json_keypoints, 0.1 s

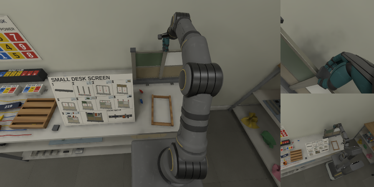R 633 -32 287, 0 -3 -100, 100 2 0, 26, tips 12 20 104, 17 58 105, 4 58 105. Base. Camera 12 154 694, 59 -4 -81, -6 -100 0
{"arm": {"points": [632.3, -28.8, 407.3, 610.0, -32.6, 287.2, 655.7, -31.7, 287.4], "thumb": [12.0, 19.8, 104.3], "index": [17.3, 58.0, 105.0], "middle": [3.6, 58.2, 105.4]}, "base": [0.0, 0.0, 0.000]}

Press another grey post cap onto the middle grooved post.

{"arm": {"points": [632.3, -28.1, 408.2, 616.9, -31.9, 288.2, 647.9, -31.3, 288.3], "thumb": [12.8, 35.3, 100.4], "index": [17.1, 48.6, 102.9], "middle": [3.4, 52.5, 104.1]}, "base": [0.0, -0.2, 0.000]}
